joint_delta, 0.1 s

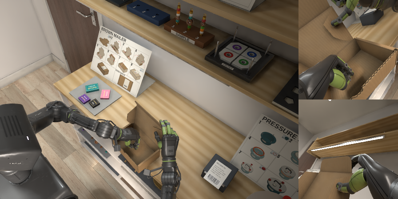R joints 29 42 -44 95 27 29 42, 540 -94 994, 53 84 -14, 30 -3 95, 56, tips 27 8 124, 22 81 125, 6 77 124, -10 41 64, -21 40 57. L joints 52 29 -74 112 26 -69 60, 459 -1 815, 5 -14 -99, -93 36 -10, 0, tips 15 -44 118, 24 -47 124, 4 -44 122, -10 -42 60, -22 -40 55. Torso joints 379. Base. Camera 73 -474 1876, 47 46 -75, 70 -72 0

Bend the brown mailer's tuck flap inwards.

R500470497446452603455472t490522498i501492499m500496499r500500497l500500498 L488497488486498506498500t497505502i503493502m498491505r500500500l501500500 B500500500
